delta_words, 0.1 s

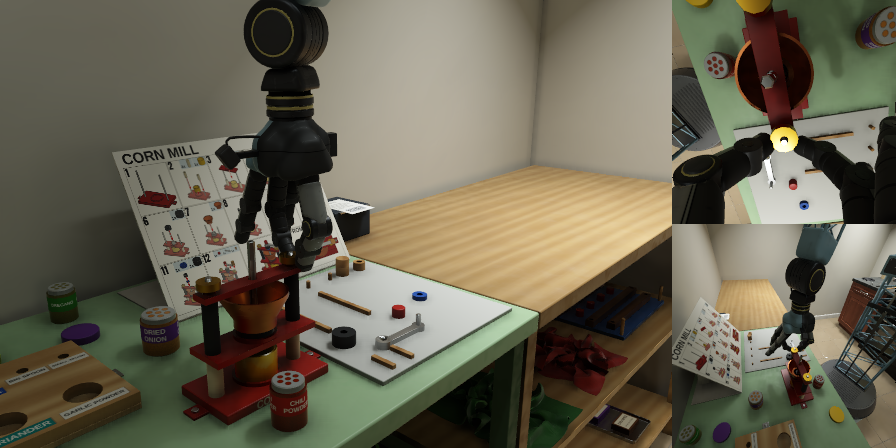R -56 261 772, 1 100 0, -54 0 84, 18, tips 0 -22 175, 30 108 171, 0 19 177, -30 94 176. Camera 431, 0 28 96, 100 1 0

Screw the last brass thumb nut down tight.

R left 7 up 1 near 5 cw 1 close 13t500501500i500501499m500499500r500501500
